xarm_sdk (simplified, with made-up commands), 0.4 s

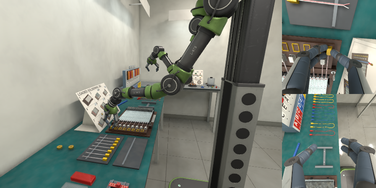R 445 -562 370, -1 -63 -78, -100 -7 7, 62, tips 0 -40 146, 12 39 146, -12 39 147. L 636 63 44, 0 0 -100, 100 0 0, 7, tips 0 12 144, 12 -12 147, -12 -12 146. Base. Camera 258 905 481, 20 -95 -24, -98 -20 0
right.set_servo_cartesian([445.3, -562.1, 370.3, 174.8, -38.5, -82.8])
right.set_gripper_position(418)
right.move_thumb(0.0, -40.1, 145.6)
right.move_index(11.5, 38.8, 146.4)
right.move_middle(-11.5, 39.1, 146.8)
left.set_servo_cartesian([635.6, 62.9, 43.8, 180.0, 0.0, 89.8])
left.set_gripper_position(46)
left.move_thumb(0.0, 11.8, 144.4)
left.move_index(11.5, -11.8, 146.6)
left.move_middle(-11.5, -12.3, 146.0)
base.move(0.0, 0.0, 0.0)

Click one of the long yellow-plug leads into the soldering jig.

right.set_servo_cartesian([445.7, -562.2, 370.0, 174.8, -38.5, -82.8])
right.set_gripper_position(419)
right.move_thumb(0.0, -40.4, 145.1)
right.move_index(11.5, 39.2, 146.4)
left.set_servo_cartesian([635.7, 63.3, 52.6, 180.1, 0.0, 90.1])
left.set_gripper_position(60)
left.move_thumb(0.0, 13.6, 144.5)
left.move_index(11.5, -13.5, 146.5)
left.move_middle(-11.5, -14.0, 146.0)
base.move(-0.1, 0.0, 0.0)
